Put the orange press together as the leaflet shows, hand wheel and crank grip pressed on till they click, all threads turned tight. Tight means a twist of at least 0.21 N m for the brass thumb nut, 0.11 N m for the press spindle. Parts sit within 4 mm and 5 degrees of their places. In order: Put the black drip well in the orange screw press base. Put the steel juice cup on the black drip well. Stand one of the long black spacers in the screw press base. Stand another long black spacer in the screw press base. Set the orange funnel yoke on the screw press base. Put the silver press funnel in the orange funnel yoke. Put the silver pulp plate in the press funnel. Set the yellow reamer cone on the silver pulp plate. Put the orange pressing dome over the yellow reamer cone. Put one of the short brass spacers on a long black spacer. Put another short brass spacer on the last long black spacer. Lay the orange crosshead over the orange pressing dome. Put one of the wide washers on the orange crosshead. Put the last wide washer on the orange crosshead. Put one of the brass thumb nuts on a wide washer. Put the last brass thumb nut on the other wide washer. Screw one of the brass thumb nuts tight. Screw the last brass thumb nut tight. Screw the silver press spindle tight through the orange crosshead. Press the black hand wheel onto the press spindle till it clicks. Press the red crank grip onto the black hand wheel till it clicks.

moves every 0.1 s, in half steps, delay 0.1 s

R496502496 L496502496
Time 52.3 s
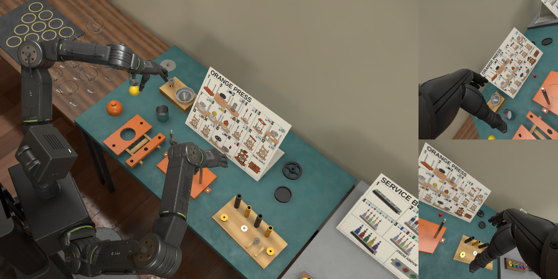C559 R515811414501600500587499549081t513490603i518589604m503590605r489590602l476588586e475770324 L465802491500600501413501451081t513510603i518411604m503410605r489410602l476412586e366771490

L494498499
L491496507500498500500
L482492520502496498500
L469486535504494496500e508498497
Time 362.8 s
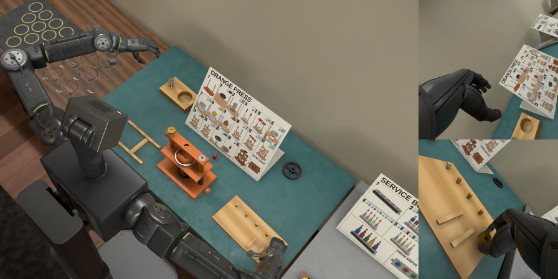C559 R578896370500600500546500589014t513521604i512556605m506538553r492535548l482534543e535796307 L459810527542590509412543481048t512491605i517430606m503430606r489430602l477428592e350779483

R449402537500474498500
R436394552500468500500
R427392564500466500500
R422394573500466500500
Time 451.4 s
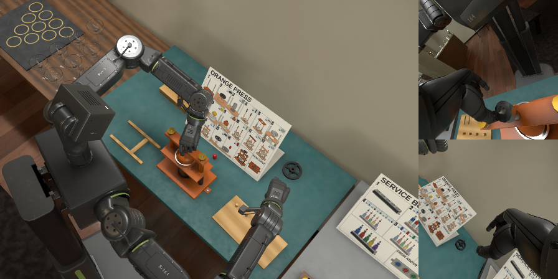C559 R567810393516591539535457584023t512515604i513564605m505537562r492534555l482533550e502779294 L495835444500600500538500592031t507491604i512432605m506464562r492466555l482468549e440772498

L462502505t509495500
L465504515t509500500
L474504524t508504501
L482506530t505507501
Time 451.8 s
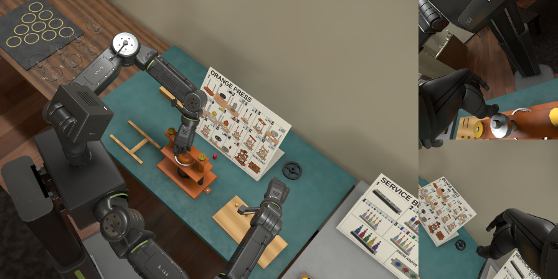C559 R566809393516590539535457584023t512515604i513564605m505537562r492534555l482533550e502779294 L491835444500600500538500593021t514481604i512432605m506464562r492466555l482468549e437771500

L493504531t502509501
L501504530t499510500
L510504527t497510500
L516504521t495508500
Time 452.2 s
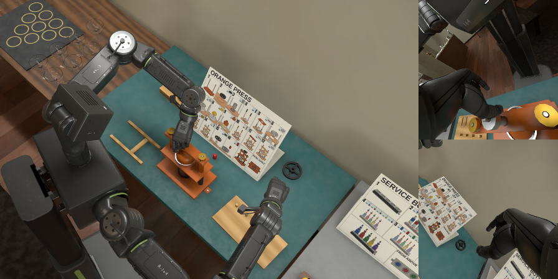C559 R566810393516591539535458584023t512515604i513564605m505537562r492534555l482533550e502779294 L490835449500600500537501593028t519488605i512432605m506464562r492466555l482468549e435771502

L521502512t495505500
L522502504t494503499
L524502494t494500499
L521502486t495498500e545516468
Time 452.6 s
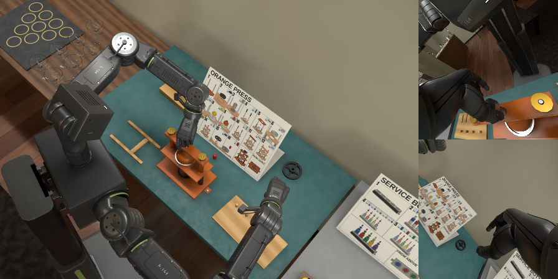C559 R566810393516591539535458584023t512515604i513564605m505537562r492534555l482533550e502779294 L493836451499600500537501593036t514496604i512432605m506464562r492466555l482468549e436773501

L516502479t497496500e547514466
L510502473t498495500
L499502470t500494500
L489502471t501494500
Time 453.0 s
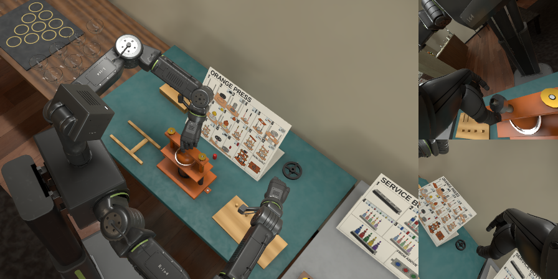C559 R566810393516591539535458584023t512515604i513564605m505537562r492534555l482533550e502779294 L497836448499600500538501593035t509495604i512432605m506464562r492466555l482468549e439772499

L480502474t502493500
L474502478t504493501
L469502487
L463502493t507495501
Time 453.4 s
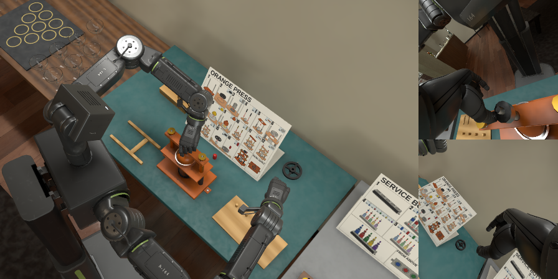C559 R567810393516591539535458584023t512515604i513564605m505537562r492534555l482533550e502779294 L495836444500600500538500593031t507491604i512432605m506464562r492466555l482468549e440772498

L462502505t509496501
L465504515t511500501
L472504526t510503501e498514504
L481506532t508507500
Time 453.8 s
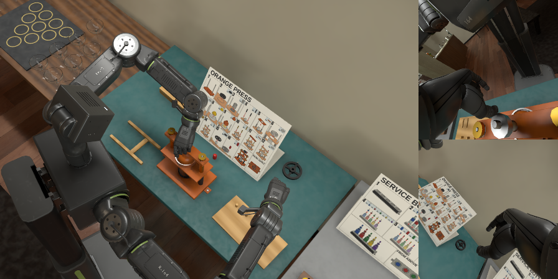C559 R566809393516590539535457584023t512515604i513564605m505537562r492534555l482533550e502779294 L491836444500600500538500592021t512482604i512432605m506464562r492466555l482468549e438772500

L493506535t505509500
L501506532t501511500
L510504527t498510500
L516502521t496507500
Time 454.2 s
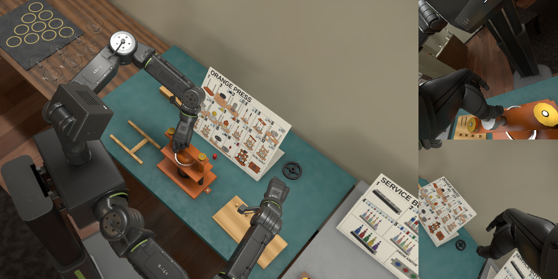C559 R566810394516591539535458584023t512515604i513564605m505537562r492534555l482533550e502779294 L490836449500600500537501593030t519490605i512432605m506464562r492466555l482468549e435772502

L519502512t495504500
L522502504t495501500
L524502496t495499500
L521502486t495497499
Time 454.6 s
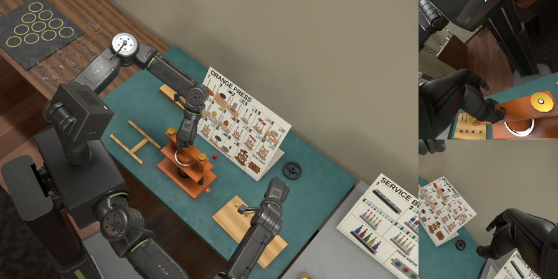C559 R566810393516591539535458584023t512515604i513564605m505537562r492534555l482533550e502779294 L493837451499600500537501593036t515496605i512432605m506464562r492466555l482468549e436773501

L516502479
L510502473t497495500e538512471
L499502470t499494500
L489502471t500493500
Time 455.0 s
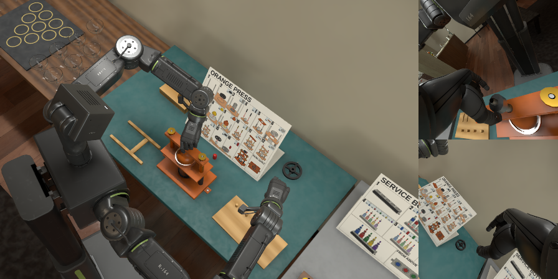C559 R567810393516591539535458584023t512515604i513564605m505537562r492534555l482533550e502779294 L497837448499600500538501593035t510495604i512432605m506464562r492466555l482468549e439773499

L480502474t502493500
L474502478t503493501
L469502487t505494501
L463502493t507494501
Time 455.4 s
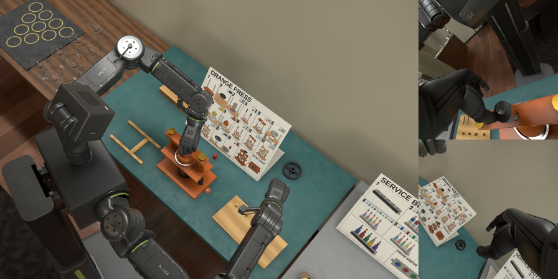C559 R567810393516591539535458584023t512515604i513564605m505537562r492534555l482533550e502779294 L495837444500600500538500593031t506491604i512432605m506464562r492466555l482468549e440772498

L462504505t509496501
L463504515t510499501
L470506525t510504501
L481506532t509507501
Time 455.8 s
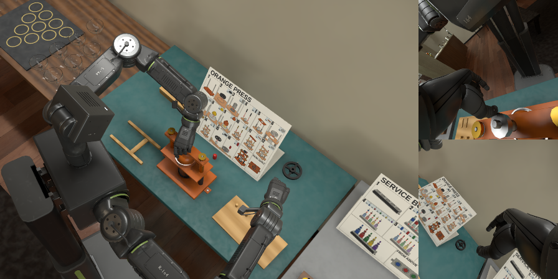C559 R566809393516590539535457584023t512515604i513564605m505537562r492534555l482533550e502779294 L491837444500600500538500592021t511481604i512432605m506464562r492466555l482468549e438772500

L491506535t506510500e508514497
L501506534t502511500
L510504527t498510500
L516502521t496507500
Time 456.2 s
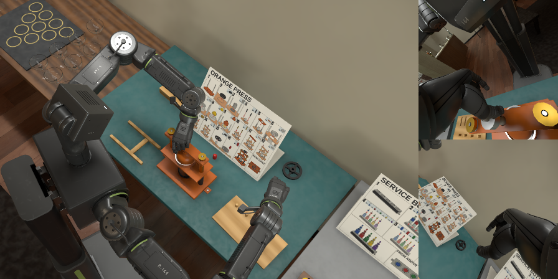C559 R566810394516591539535458584023t512515604i513564605m505537562r492534555l482533550e502779294 L490837449500600499538501593030t519490605i512432605m506464562r492466555l482468549e435772502

L519502512t495504500
L522502504t495501499
L524504496t495499499
L521504486t496497500
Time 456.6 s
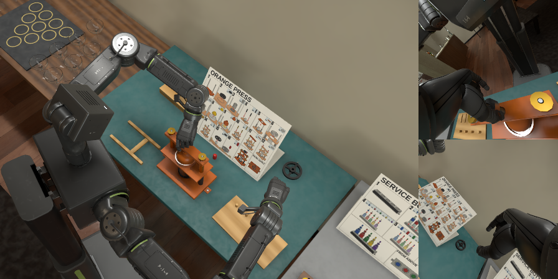C559 R566810393516591539535458584023t512515604i513564605m505537562r492534555l482533550e502779294 L493837451499600499537501593036t515496604i512432605m506464562r492466555l482468549e436773501

L516502479t496496500
L508502473t497495500
L499502470t499494500
L489502471t500493500
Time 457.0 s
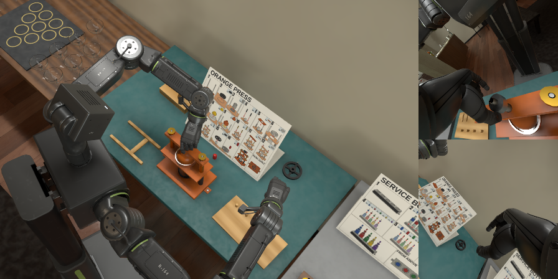C559 R567810393516591539535458584023t512515604i513564605m505537562r492534555l482533550e502779294 L497838448499600500538501593035t510495604i512432605m506464562r492466555l482468549e440774499

L482502473t502493500
L474502478t504492501e515508489
L469502485t505493501
L463502493t507494501
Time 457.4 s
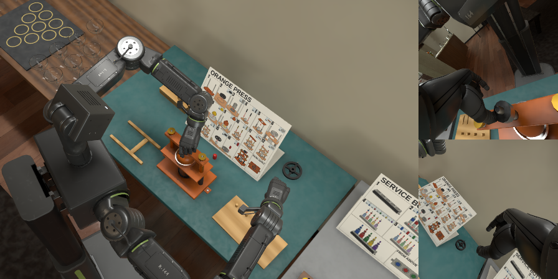C559 R567810393516591539535458584023t512515604i513564605m505537562r492534555l482533550e502779294 L495838445499600500538500593031t506491604i512432605m506464562r492466555l482468549e441773498

L462504505t509496501
L463504515t511499501
Lt511503501
Lt509507500
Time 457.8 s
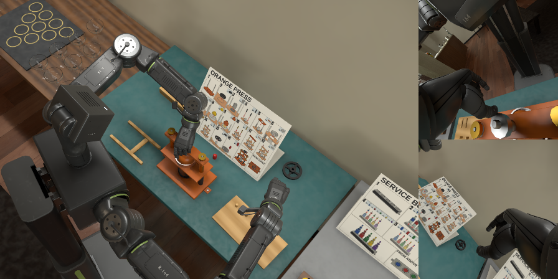C559 R566809393516590540535457584023t512515604i513564605m505537562r492534555l482533550e502779294 L491838444500600500538500592021t512481604i512432605m506464562r492466555l482468549e438772500

L493506509t506509500
Lt502509500
Lt499510500
Lt497510500
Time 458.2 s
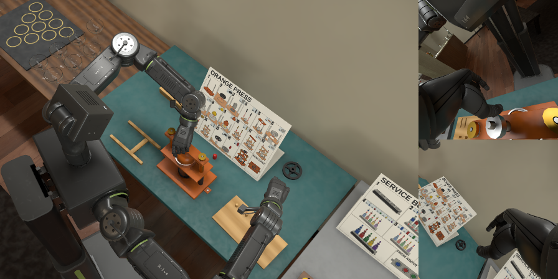C559 R566810393516591539535458584023t512515604i513564605m505537562r492534555l482533550e502779294 L490838445499600500538500593025t520486604i512432605m506464562r492466555l482468549e437772501

L496504504t495510500
L497502512t494510500
L496500522t492509499
L500500528t491509499
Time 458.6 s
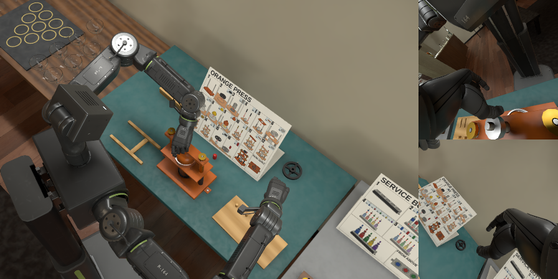C559 R566809393516590539535457584023t512515604i513564605m505537562r492534555l482533550e502779294 L489838446499600500537501593028t519488605i512432605m506464562r492466555l482468549e436772501

L505500532t490509499
L513502529t489509499
L518502523t490506499
L523502512t491502499
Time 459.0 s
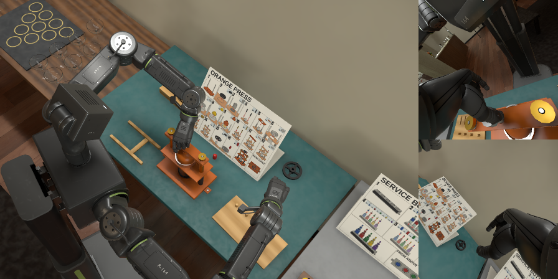C559 R566810394516591539535458584023t512515604i513564605m505537562r492534555l482533550e502779294 L490838450499600499537501593037t514497604i512432605m506464562r492466555l482468549e435773502

L524502504t494498500
L524502494t497496500e545516468
L521502488t500495501
L514504481t504494501
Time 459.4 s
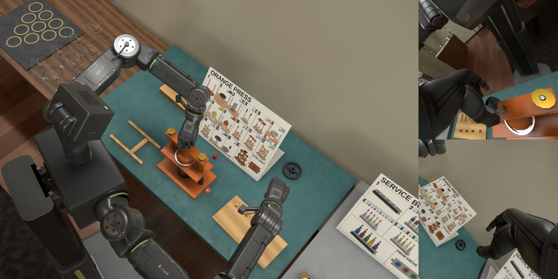C559 R566810393516591539535458584023t512515604i513564605m505537562r492534555l482533550e502779294 L495838451499600499538501593036t507496604i512432605m506464562r492466555l482468549e437774501

L508502475t505494501
L500502472t505496500
L491502471t505495500
L481502471t505494500
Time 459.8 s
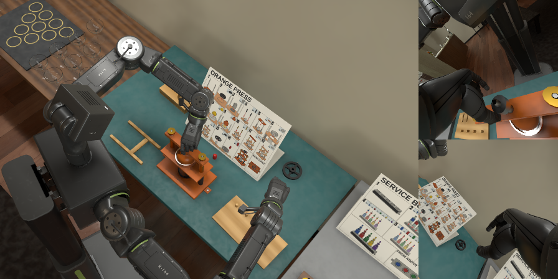C559 R567810393516591539535458584023t512515604i513564605m505537562r492534555l482533550e502780294 L497838448499600500538501593035t510495604i512432605m506464562r492466555l482468549e440774498

L472502476t505492500
L467502485t506491500
L461502493t508492500
L462502505t510495501e496510504
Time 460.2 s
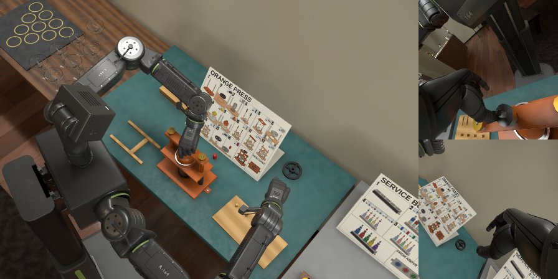C559 R567810393516591539535457584023t512515604i513564605m505537562r492534555l482533550e502780294 L495838444499600500538500592028t507489604i512432605m506464562r492466555l482468549e440773498

L463504515t511499501e496508504
L472506524t509504501
L482506530t506507501
L493504531t502508500
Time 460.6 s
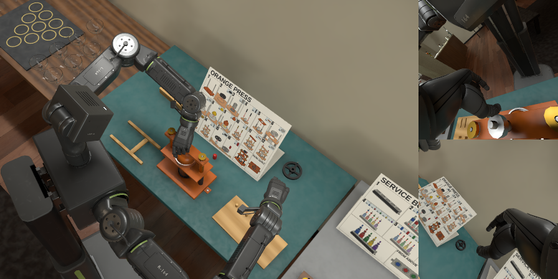C559 R566809393516590539535457584023t512515604i513564605m505537562r492534555l482533550e502779294 L490839446500600500538500593023t518483604i512432605m506464562r492466555l482468549e437772500

L501504530t499508500
L508504527t497508500
L514502521t495506500
L521502512t494504500
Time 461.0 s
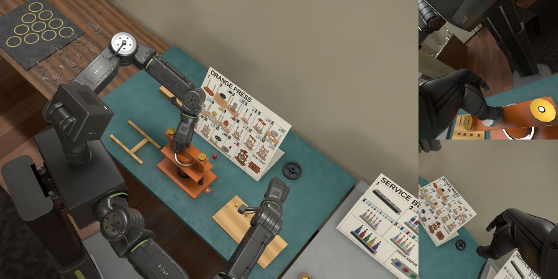C559 R566810393516591539535458584023t512515604i513564605m505537562r492534555l482533550e502780294 L490839450499600499537501593031t519491604i512432605m506464562r492466555l482468549e435773502

L524502504t494502500
L524502496t494500500
L523502486t495497500
L514502479t496496500
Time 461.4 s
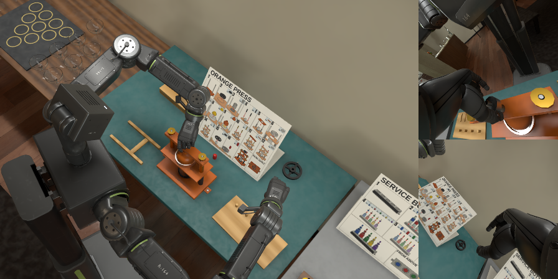C559 R566810393516591539535458584023t512515604i513564605m505537562r492534555l482533550e502780294 L495839451499600499537501593036t513496604i512432605m506464562r492466555l482468549e437774500

L508502473t497495500
L499502470t499494500
L491502471t501493500e528510478
L482504473t503493500
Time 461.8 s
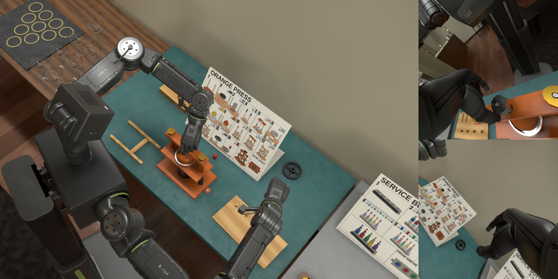C559 R566810393516591539535458584023t512515604i513564605m505537562r492534555l482533550e502780294 L497839447499600500538501593034t508494604i512432605m506464562r492466555l482468549e440775498

L474502478t504494500
L467502485t505495500
L463502493t507496500
L462502505t509497501
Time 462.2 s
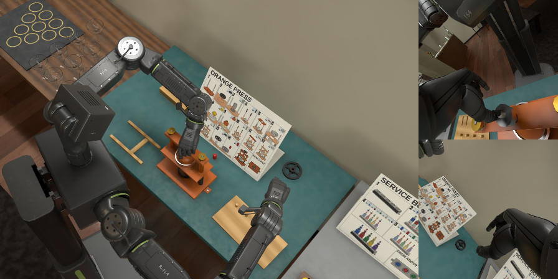C559 R567810393516591539535457584023t512515604i513564605m505537562r492534555l482533550e502779294 L494839444499600500538500593028t506488604i512432605m506464562r492466555l482468549e441773498

L465504517t510500501
L472504526t510504501
L481506532t508508501
L493506533t505510501
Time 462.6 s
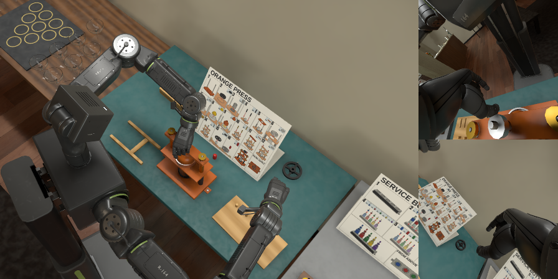C559 R566809393516590539535457584023t512515604i513564605m505537562r492534555l482533550e502779294 L490839445500600500538500593021t515481604i512432605m506464562r492466555l482468549e437773500

L501504532t501511501
L510504527t498510500e519516488
L516502521t496507500
L521502512t495504499
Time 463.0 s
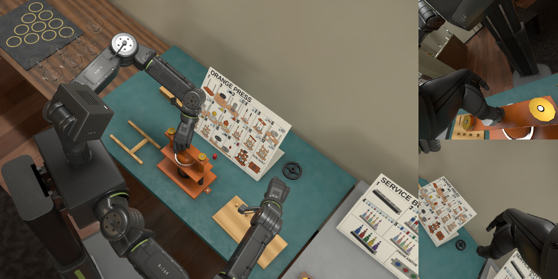C559 R566810394516591539535458584023t512515604i513564605m505537562r492534555l482533550e502779294 L491840450499600499537501593033t519493605i512432605m506464562r492466555l482468549e435774502

L522502504t495501499
L524502496t495499499
L521502488t496497500
L516502479t496496500
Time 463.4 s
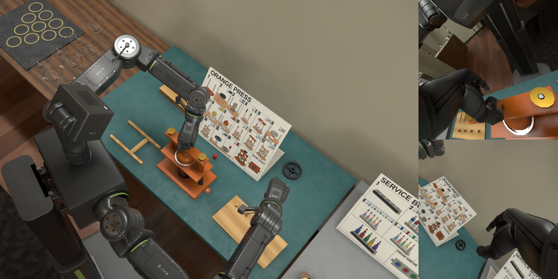C559 R566810393516591539535458584023t512515604i513564605m505537562r492534555l482533550e502780294 L495840451499600500538501593036t514496604i512432605m506464562r492466555l482468549e438774500

L508502473t498495500
L499502470t499494500
L489502471t500493501
L482502473t502493501
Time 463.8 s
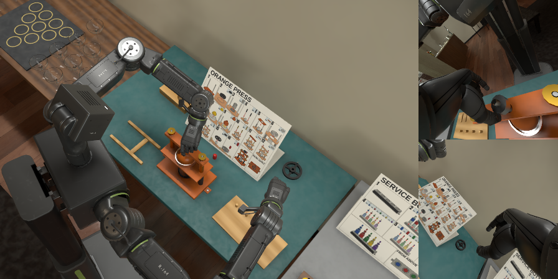C559 R567810393516591539535458584023t512515604i513564605m505537562r492534555l482533550e502780294 L497840447499600500538501593035t509495604i512432605m506464562r492466555l482468549e441775498

L474504478t504493501e515508489
L467504487t505494500
L463504493t507494500
L462502505t509496500
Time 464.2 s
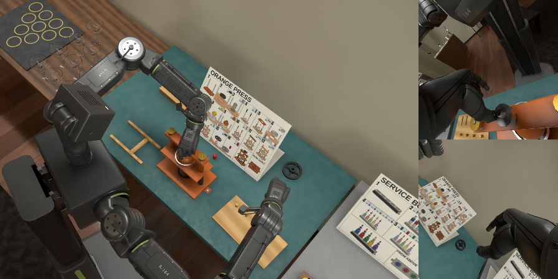C559 R567810393516591539535457584023t512515604i513564605m505537562r492534555l482533550e502779294 L495840444499600500538500593028t506488604i512432605m506464562r492466555l482468549e441774498

L465504515t511500501
L472504526t510504501
L481506532t508508501
L491506535t505510501
